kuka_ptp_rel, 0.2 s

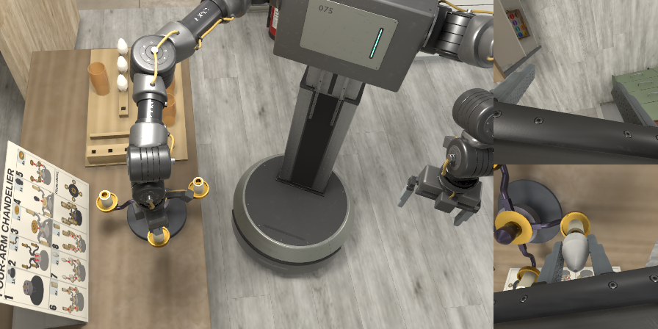R joints 90 22 -104 53 -78 8 170, 651 -297 204, 0 0 -100, 75 66 0, 34. L joints 133 34 -123 105 -75 32 155, 506 291 444, 0 0 -100, 0 100 0, 110. Torso joints 895. Base. Camera 1109 33 1369, -52 -13 -85, -34 94 6

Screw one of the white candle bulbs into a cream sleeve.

R: PTP_REL {A1 0.04, A2 -0.14, A3 -0.20, A4 -0.26, A5 0.16, A6 0.27, A7 -0.96}
R: GRIP(43.6)
